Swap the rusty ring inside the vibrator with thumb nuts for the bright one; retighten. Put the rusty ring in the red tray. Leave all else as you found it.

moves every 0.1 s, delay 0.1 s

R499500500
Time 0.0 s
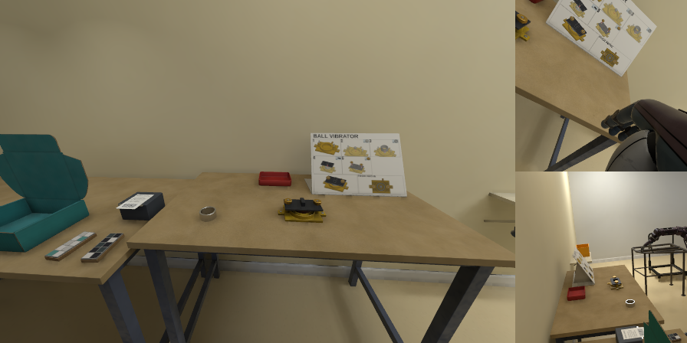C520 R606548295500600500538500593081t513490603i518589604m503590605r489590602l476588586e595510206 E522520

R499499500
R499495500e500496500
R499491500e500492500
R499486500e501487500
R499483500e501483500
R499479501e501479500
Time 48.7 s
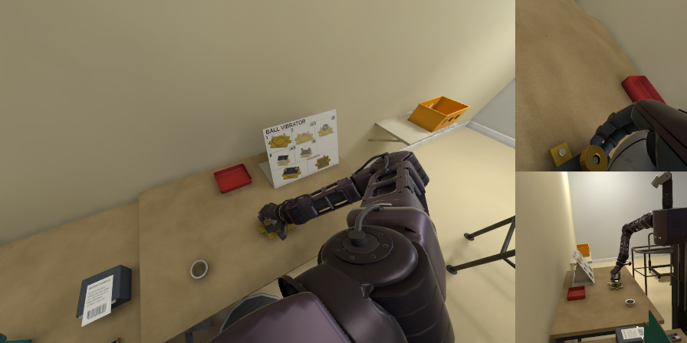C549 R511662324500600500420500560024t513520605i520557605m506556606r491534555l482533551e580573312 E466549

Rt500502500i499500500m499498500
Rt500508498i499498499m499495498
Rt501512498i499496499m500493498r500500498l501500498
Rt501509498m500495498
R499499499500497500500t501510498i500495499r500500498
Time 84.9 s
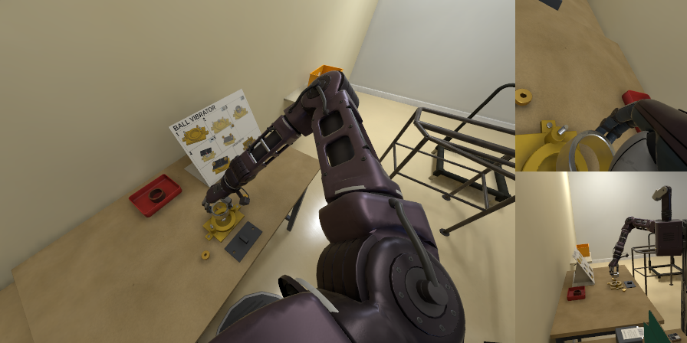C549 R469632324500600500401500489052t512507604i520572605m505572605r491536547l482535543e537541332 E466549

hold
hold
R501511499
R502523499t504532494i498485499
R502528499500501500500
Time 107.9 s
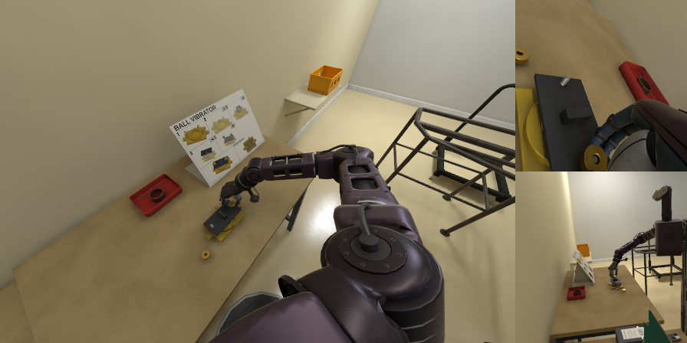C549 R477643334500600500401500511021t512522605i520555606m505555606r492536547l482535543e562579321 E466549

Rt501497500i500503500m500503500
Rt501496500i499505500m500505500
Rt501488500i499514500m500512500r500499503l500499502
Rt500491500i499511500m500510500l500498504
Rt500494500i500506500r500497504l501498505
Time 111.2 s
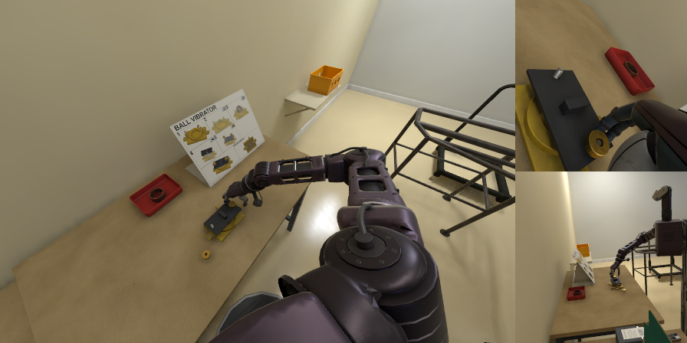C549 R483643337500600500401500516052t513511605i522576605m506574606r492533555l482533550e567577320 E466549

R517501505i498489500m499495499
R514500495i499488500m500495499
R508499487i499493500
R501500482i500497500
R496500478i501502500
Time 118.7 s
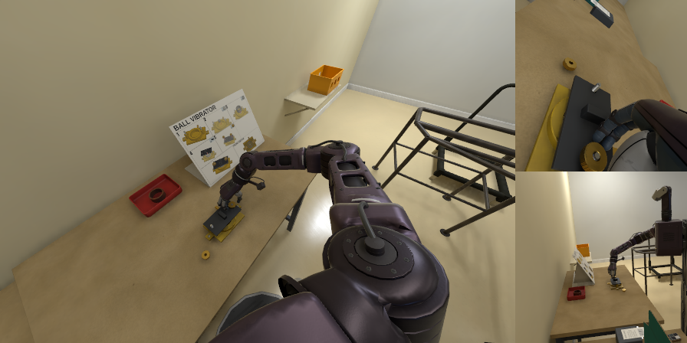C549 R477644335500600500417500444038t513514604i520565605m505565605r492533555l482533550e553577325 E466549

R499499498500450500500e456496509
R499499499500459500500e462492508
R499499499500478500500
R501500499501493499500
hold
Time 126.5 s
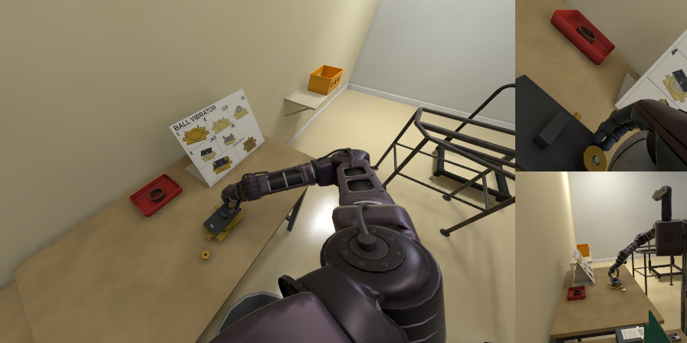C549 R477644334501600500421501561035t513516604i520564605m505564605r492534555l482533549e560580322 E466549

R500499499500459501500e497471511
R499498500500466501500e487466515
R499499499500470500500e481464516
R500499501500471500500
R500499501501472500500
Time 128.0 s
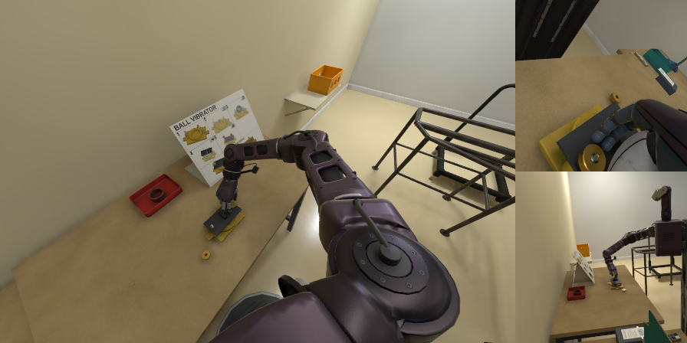C549 R477644334500600500466499406038t513514604i520565605m505564605r492534556l482533550e535572330 E466549

R501499499t500505500i500495500m500496500
hold
Ri500495500m500496500
Rt500503500i500495500m500496500
Rt500503500i500495500m500496500
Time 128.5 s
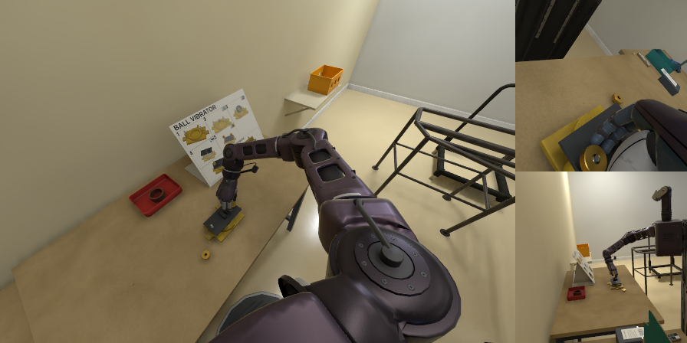C549 R477644334500600500466500406028t513518604i520559605m505560605r492534556l482533550e535571330 E466549

Rt500503500i500495500m500496500
Rt500503500i500500499m500496500
Rt499503500m500501500
Ri500496499m500499499
Rt500509498i499492499m500495498r500500498l501500498
Rt502515496i499489498m500491497
Rt502516495i498489497m500491497r500500497
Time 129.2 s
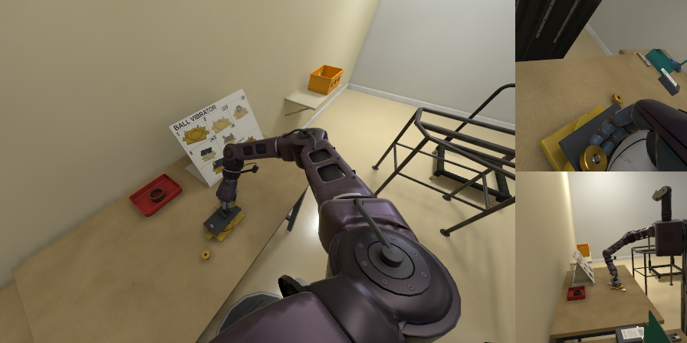C549 R477644334500600500466500406021t512522604i520556605m505556605r492534554l482533549e535571331 E466549

Rt502516495i499489497m500491497l501500498
Rt502513497i499490498m500493498r500500498
Rt502510497i499491498m499494498r500500498l500500498
Rt502512497m499493498r500500498l500500498
Rt502514496i498490497r500500498
R500500500500501500500t503516495i498489497m500492497r500500498l500500498
R500500500500510500500r500500498
R500500499500520500500r500500498l500501498
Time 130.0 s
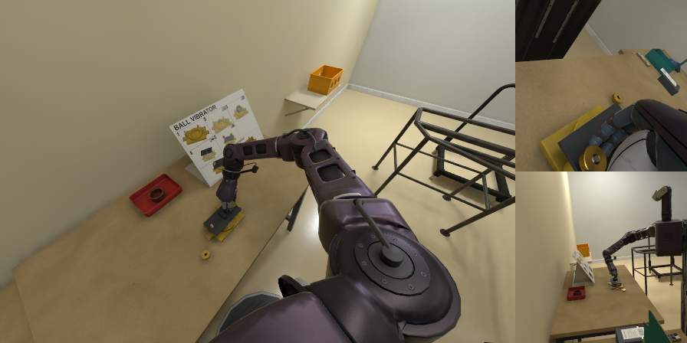C549 R477644334500600500465500406021t513522604i520556606m505556605r492534550l482533545e535571331 E466549

R500500499500527500500r500501498
R500500500500528501500
R499500500500523501500e519495498
R499499500500515500500
R499499500500511500500t506515496m500490497r499501499l500501500
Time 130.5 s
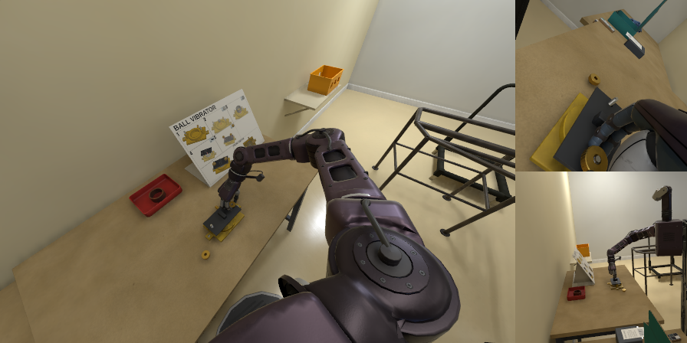C549 R477644334500600500430500428020t510523604i521555605m505557605r492535548l482534543e544570330 E466549

R499500500500499500500
hold
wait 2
Rt507516495r500501500
Rt506514496i498491497m499492497
Rt502506499i499496499m500497499
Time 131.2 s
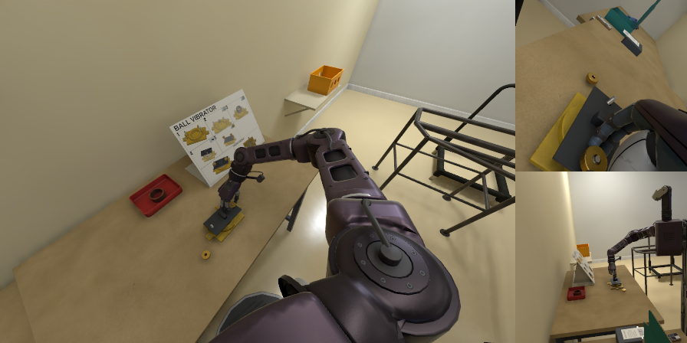C549 R477644334500600500431500427021t512523604i521555605m505556605r491536547l482535543e545570330 E466549

Rt500499500i500501500m500501500r500499500
Rt500497500i500503500m500503500
Rt500495500i500505500m500504500
Rt501494500i499506500m500505500r500499502l500500501
Rt501496501i499506500r500499505l501498503
Ri499503500m500502500l500498504
R499499498t500497501i500503500m500503500l500499502
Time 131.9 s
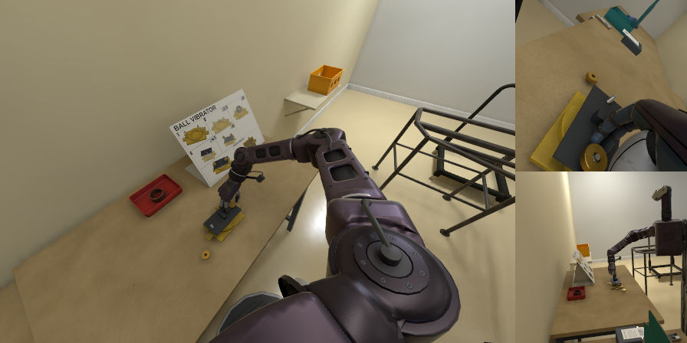C549 R477644334500600500431500428033t512517604i520563606m506562606r492534549l482534544e545570330 E466549

R499490496t500497500i500502500r500500502l500500501
R497478493r500500502l500500501
R491477480501501500500
R482486463r500500502l500500501e497488503
R477495451500501500500l500500501
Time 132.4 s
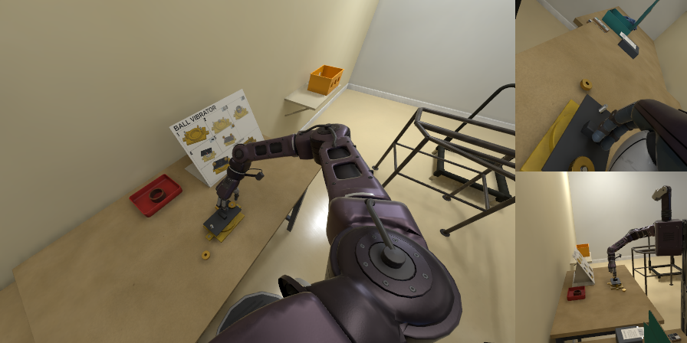C549 R475638329500600500430500428040t512513605i520566606m506565606r492534554l482533548e545566330 E466549

R475498447500501500500l501500501
R475499446500502500500r500500501l501500501
R476500448l500500501
R477505450l500500501e469499502
R478511453499501500500l500500501
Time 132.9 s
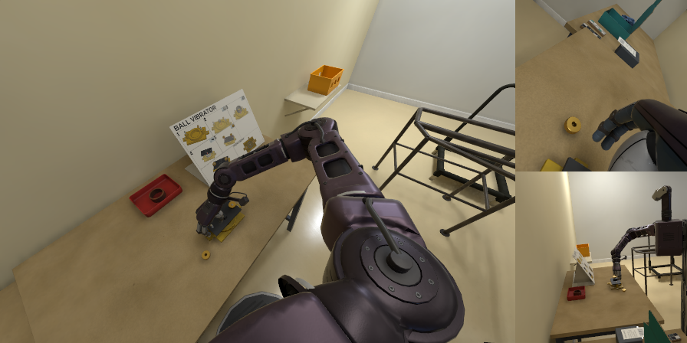C549 R463637304500600501429501430040t512513605i520566606m506565606r492534555l482533549e534565332 E466549

R483519465
R491525479
R497520491
hold
R500502499
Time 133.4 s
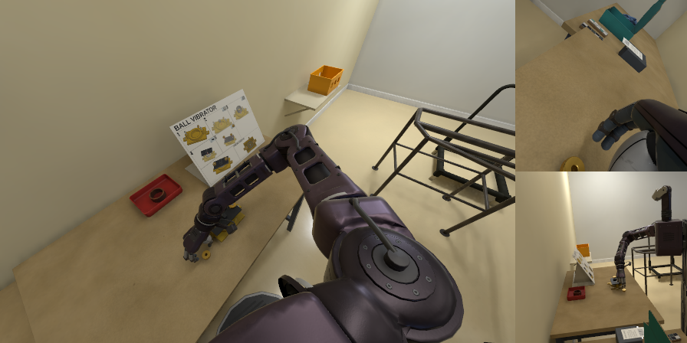C549 R457646292501600500428500430040t512513605i520566606m506565606r492534556l482533550e525570331 E466549

hold
hold
hold
R500509500t501503500i500498500m500498500
R501518500t501508499i499496499m500496499r500500499l500500499
R501523499t501503500i500498500m500498500l501500500
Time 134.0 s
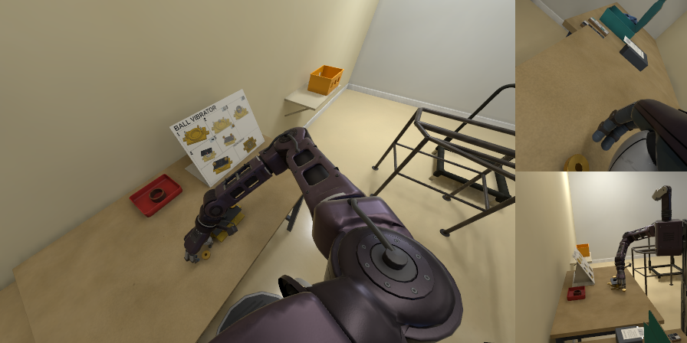C549 R457650292500600500428500430035t513516605i520564605m506564605r492534556l482533550e525572330 E466549

R500520499t500508499i500495499m499496499l500500499
R500512499t500498500i500500501m499500500r500500501l500500501
hold
Ri500502500m500502500
Rt500504500i500493499m501496500
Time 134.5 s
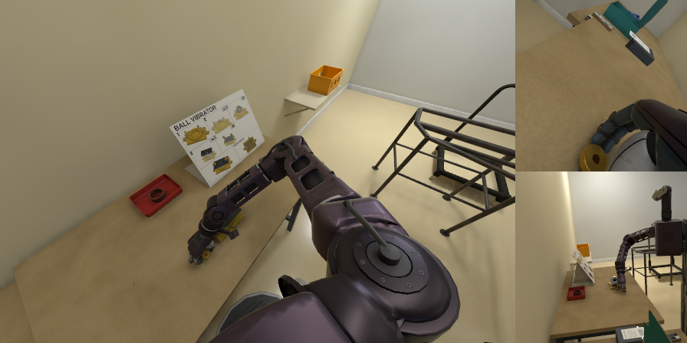C549 R457655292500600500428500430033t513517604i520563606m505562605r492534556l482533550e525576329 E466549

Rt500504500
Rt500504500i500495500
Rt500504500i500496500m500495500
Rt500499500i500501500
Rm500495500
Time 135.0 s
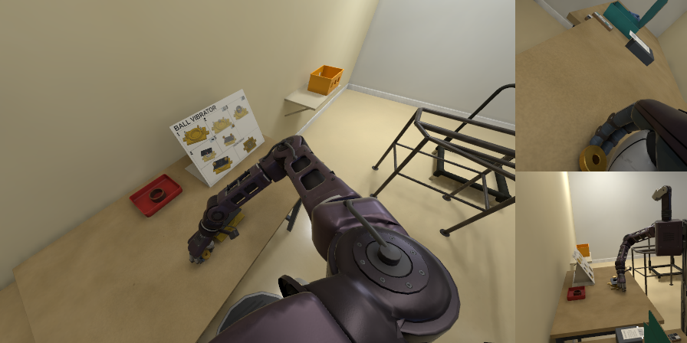C549 R457655292500600500428500430024t513521604i520557605m506557605r492534556l482533550e525576329 E466549

Rt500503499i500498499m500499499r500500499
Rt500510498i499495499m500498499r500500498l501500498
Rm499499499r500500497
Rt500507499
Rt501507499m500497499r500500498l500500498
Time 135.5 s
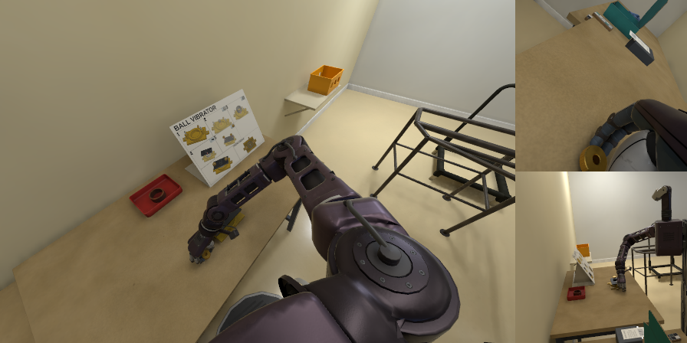C549 R457655292500600500428500430022t512521604i520556605m505556605r492534553l483533548e525576329 E466549

Rt501509498i500495499r500500498
Rr500500498l500500498
Ri500494499m500496499r500500498l501501498
R499494499t501510498i499494499r500500498
R499483499e500487504
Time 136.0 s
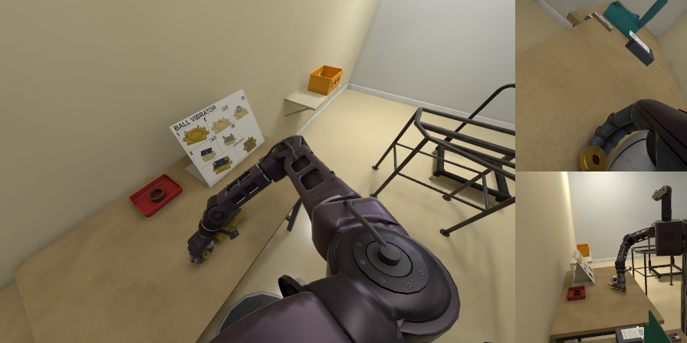C549 R457655292500600500428500430022t512522604i521556605m506556605r492534551l483534546e525576329 E466549

R500470499r500500498l500500498e504477507
R500458501m500495498r500500498
R502457510t502511497i499493498
R504464524t502512497r500501499l500501499
R506477535t502513497i499492498m499494498
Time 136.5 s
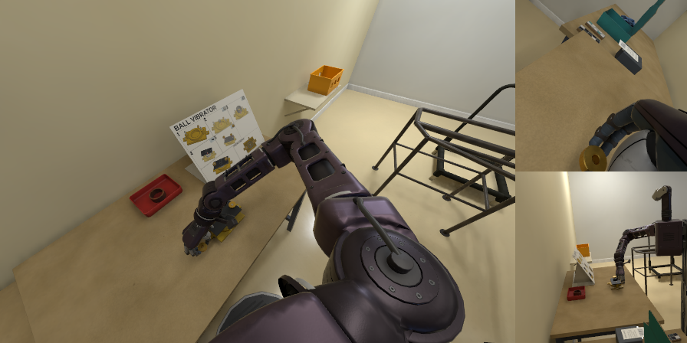C549 R458637297500600500428500430021t513522604i520556605m506556605r492534548l482534544e530564332 E466549

R506489539r500501499
R505497535
R504500527m500495498r499501499
R502500517
R501499507
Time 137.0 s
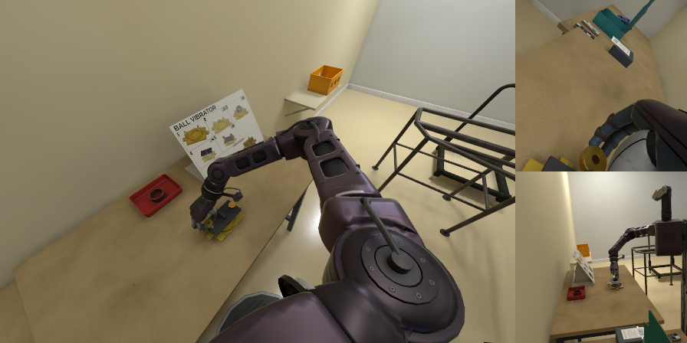C549 R461634313500600500428500430021t513522604i520555605m505555605r491535547l482535543e536564332 E466549

hold
R500500499
R500500499
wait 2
R499500499
R499502499
R499504499
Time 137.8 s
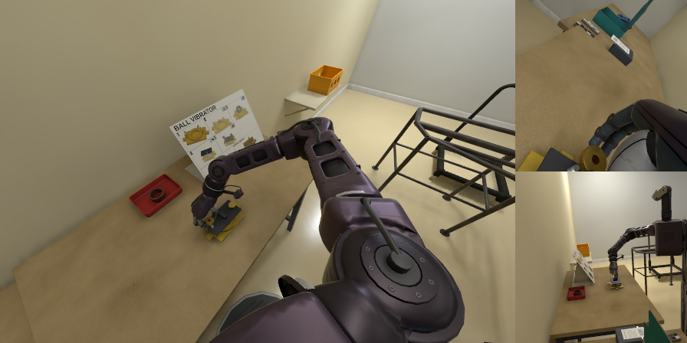C549 R461635314500600500428500430021t513522604i520555605m505555605r491535547l482535543e536565332 E466549

R499506499
R500506499
R500505499
R500505499
R499505498
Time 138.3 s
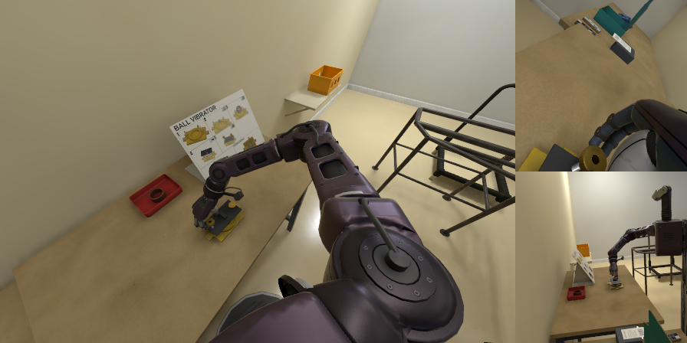C549 R461637314500600500428500430021t513522604i520555605m505555605r491535547l482535543e536566332 E466549

R499505498
R499504499
R500503499e499500500
R500502499e500499500
R500503499e500499500
